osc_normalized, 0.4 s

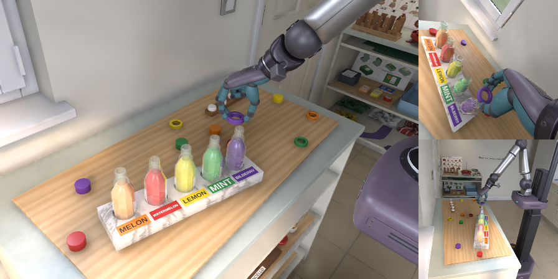R 481 76 1051, 0 0 -100, 92 39 0, 36, tips 15 20 124, 24 72 125, 6 71 125, -10 43 56, -22 42 51. Base. Camera 86 649 1491, 51 -62 -60, -73 -68 7

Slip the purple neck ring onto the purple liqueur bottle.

[-0.018, -0.035, -0.084, -0.005, 0.001, -0.005, 0.55, 0.000, 0.000, 0.000, 0.000, 0.000, 0.000, 0.000, 0.000, 0.000, 0.000, 0.000, 0.000, 0.000, 0.000, 0.000, 0.000, 0.000, 0.000]
